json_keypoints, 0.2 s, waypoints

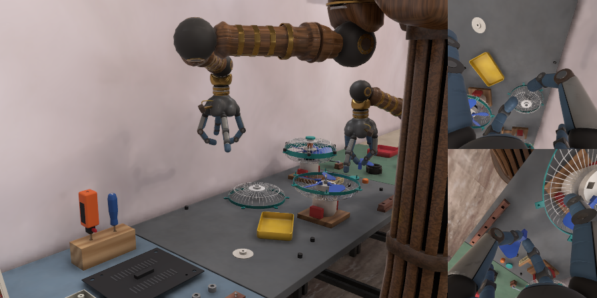R 369 -120 198, -1 -10 -100, 95 32 -4, 6, tips 0 -13 178, 116 0 176, 0 13 178, -123 0 175. L 502 437 299, -1 0 -100, 33 94 -1, 34, tips 0 27 163, 146 0 157, 0 -27 162, -144 0 159. Base. Camera -850 1142 653, 86 -45 -24, -47 -88 0
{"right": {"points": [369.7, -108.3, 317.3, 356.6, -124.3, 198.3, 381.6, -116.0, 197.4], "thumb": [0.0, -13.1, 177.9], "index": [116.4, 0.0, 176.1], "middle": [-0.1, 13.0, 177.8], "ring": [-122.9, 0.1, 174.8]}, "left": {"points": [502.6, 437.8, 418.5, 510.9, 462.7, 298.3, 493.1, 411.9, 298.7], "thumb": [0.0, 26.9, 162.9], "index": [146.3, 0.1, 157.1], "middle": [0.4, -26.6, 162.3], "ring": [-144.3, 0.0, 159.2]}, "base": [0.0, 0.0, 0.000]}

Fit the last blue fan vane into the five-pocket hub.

{"right": {"points": [365.5, -65.0, 323.9, 353.1, -78.7, 204.9, 372.9, -76.3, 204.3], "thumb": [0.0, -4.7, 173.0], "index": [116.0, 0.0, 176.2], "middle": [-0.1, 0.0, 169.9], "ring": [-129.1, 0.2, 170.5]}, "left": {"points": [502.4, 438.4, 418.4, 510.9, 463.2, 298.2, 492.9, 412.2, 298.6], "thumb": [0.0, 27.2, 162.7], "index": [146.1, 0.1, 157.2], "middle": [0.4, -26.9, 162.5], "ring": [-146.4, 0.0, 157.0]}, "base": [0.1, 0.1, 0.000]}
